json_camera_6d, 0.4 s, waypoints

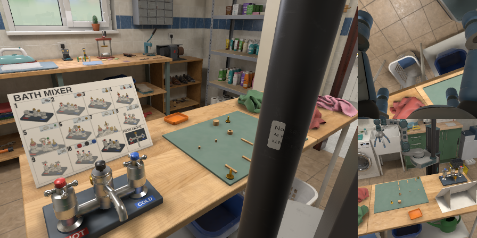R 682 -41 492, -2 91 41, -81 -25 52, 160, tips 0 -93 158, 93 0 158, 0 93 158, -93 0 158. Base. Camera 478, 2 -91 -41
{"arm": {"position": [0.682, -0.041, 0.492], "rotation": [-0.582, 0.327, -0.745, -0.813, -0.252, 0.524], "gripper": 0.160, "thumb": [0.000, -0.093, 0.158], "index": [0.093, 0.000, 0.158], "middle": [0.000, 0.093, 0.158], "ring": [-0.093, 0.000, 0.158]}, "base": [0.000, 0.000, 0.000]}

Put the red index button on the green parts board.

{"arm": {"position": [0.682, -0.041, 0.493], "rotation": [-0.581, 0.327, -0.745, -0.814, -0.251, 0.524], "gripper": 0.160, "thumb": [0.000, -0.093, 0.158], "index": [0.093, 0.000, 0.158], "middle": [0.000, 0.093, 0.158], "ring": [-0.093, 0.000, 0.158]}, "base": [0.000, 0.000, 0.146]}
